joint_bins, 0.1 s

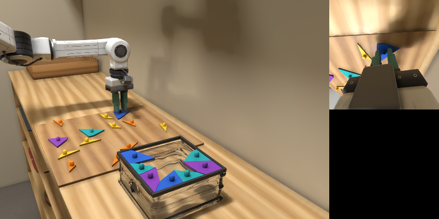R joints -65 63 82 74 -62 -90 -104, 826 215 37, 0 0 -100, 99 12 0, 22. Torso joints 441. Base. Camera 422 -757 440, 49 79 -37, 85 -52 2

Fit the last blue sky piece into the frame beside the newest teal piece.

128 128 128 127 128 128 128 0 128 128 128 128
